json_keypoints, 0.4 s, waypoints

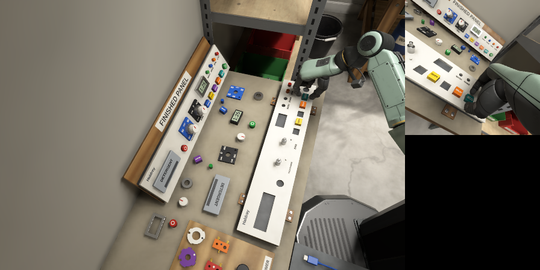R 276 -438 900, 1 1 -100, 92 -38 1, 14, tips 19 33 149, 20 79 150, 8 53 84, -13 48 77. Camera 562 160 1646, 10 -51 -85, -99 -2 -10
{"arm": {"points": [273.8, -439.0, 1020.1, 260.0, -431.9, 899.9, 291.2, -444.7, 900.3], "thumb": [19.3, 33.1, 148.8], "index": [20.2, 79.2, 150.4], "middle": [7.9, 52.6, 83.6], "ring": [-13.3, 48.1, 76.6]}}

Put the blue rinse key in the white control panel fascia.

{"arm": {"points": [273.8, -439.1, 1024.5, 260.1, -432.0, 904.3, 291.1, -444.8, 904.7], "thumb": [19.2, 32.8, 148.7], "index": [20.0, 78.9, 150.3], "middle": [7.4, 52.6, 88.7], "ring": [-13.2, 48.1, 79.6]}}
